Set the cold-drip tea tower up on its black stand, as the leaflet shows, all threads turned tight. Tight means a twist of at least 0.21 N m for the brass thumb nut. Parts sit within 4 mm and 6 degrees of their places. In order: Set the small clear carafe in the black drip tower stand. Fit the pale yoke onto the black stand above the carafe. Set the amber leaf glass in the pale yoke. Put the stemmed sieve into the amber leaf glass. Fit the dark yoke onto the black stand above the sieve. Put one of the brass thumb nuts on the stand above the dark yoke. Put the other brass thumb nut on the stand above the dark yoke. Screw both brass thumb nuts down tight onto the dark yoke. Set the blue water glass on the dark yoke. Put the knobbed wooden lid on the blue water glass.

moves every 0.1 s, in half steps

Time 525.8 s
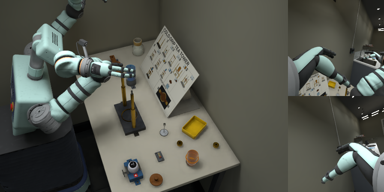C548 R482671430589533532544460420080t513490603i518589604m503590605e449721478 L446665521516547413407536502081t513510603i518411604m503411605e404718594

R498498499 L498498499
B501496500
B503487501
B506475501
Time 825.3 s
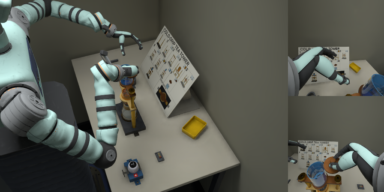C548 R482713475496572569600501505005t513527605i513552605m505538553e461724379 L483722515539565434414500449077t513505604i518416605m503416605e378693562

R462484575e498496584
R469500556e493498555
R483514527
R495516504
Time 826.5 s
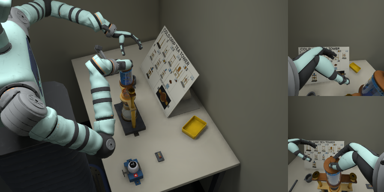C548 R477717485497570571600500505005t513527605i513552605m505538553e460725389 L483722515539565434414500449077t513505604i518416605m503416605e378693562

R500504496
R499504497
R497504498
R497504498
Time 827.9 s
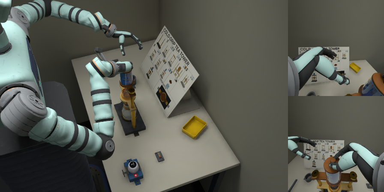C548 R477719485497570571600500505005t513527604i513552605m505538553e459726387 L483722515539565434414500449077t513505604i518416605m503416605e378693562

R499502497
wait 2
Rt500506498i501494498
Rt500502500i500498500
R499500497t500499500i500501500
Rt500499500i500501500
Rt500498500i500502500
Rt500498500i500503500
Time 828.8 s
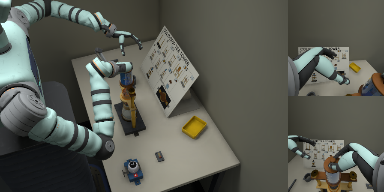C548 R477720485497571571600499505007t514526605i513553605m505538553e459726387 L483722515539565434414500449077t513505604i518416605m503416605e378693562

Rt500494500i500507500m500500501
Rt499486500i500514500m500500503
Rt498479499i499521499m500500505
Rt498474498i500525498m500500505
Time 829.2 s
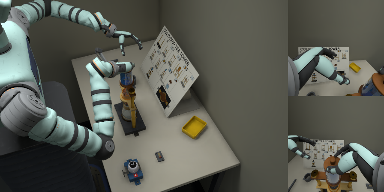C548 R477720485497571571600499505030t514511604i513570605m505538557e459726387 L483722515539565434414500449077t513505604i518416605m503416605e378693562

Rt498477497i500520498m500500505
Rt499493500i500504500m500499504
Rt500503501i500495501m500499503
Rt501507502m500499502
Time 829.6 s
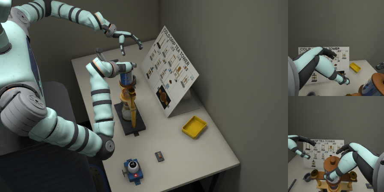C548 R477720485497571571600499505046t512499604i513578605m505537561e459726387 L483722515539565434414500449077t513505604i518416605m503416605e378693562

R498494496i500496501
R498482492t500503500m500500501
R500470481e509492494
R512466455503498499500e514490466
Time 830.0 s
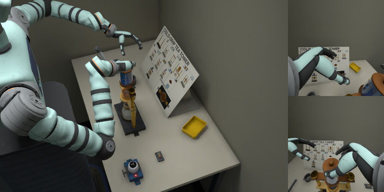C548 R477716482497570571600499505040t513503604i513576605m505536562e460725387 L483722515539565434414500449077t513505604i518416605m503416605e378693562

R524472430503496499500e514492433
R533494412504494500500e507492403
R538512403504494500500e495488381
R537522400504494500500e484484376
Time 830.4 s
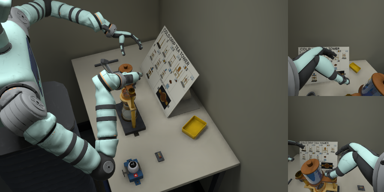C548 R484715466494568573600500508040t513503604i513576605m505536562e461723367 L483722515539565434414500449077t513505604i518416605m503416605e378693562

R535522401e475476380
R532522402502496501500e469470385
R532520402e463462391
R532522402503498499500e457458399
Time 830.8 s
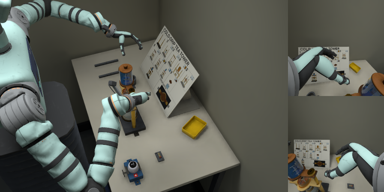C548 R493721442491567574599500512040t513503604i513576605m505536562e454717341 L483722515539565434414500449077t513505604i518416605m503416605e378693562

R532520402503498499500
R530520401502496501500
R528520404502496501500
R525518416504496500500
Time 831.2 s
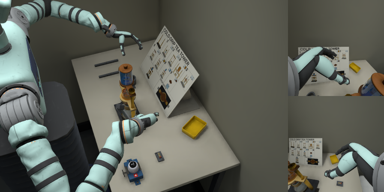C548 R499725423489566574599500514040t513503604i513576605m505536562e445703322 L483722515539565434414500449077t513505604i518416605m503416605e378693562

R521512433504496500500
R515506455502496501500
R508504472
R503500488
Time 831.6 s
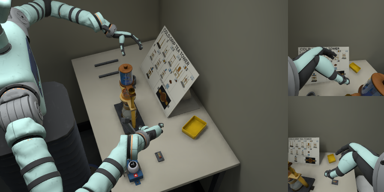C548 R503728411487564575599500517040t513503604i513576605m505536562e443693315 L483722515539565434414500449077t513505604i518416605m503416605e378693562

hold
hold
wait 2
R496498502
hold
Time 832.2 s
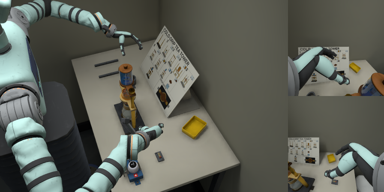C548 R503728412487564575599500517040t513503604i513576605m505536562e443692315 L483722515539565434414500449077t513505604i518416605m503416605e378693562

hold
R497496501
hold
hold
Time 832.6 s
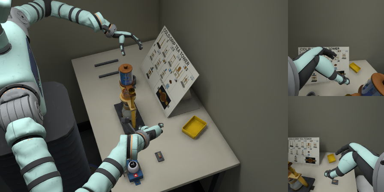C548 R503728412487564575599500517040t513503604i513576605m505536562e443693315 L483722515539565434414500449077t513505604i518416605m503416605e378693562

hold
hold
hold
hold
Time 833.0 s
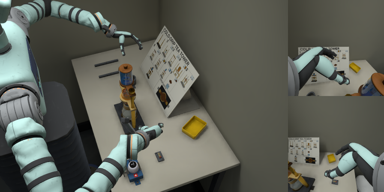C548 R503728412487564575599500517040t513503604i513576605m505536562e443693315 L483722515539565434414500449077t513505604i518416605m503416605e378693562

done
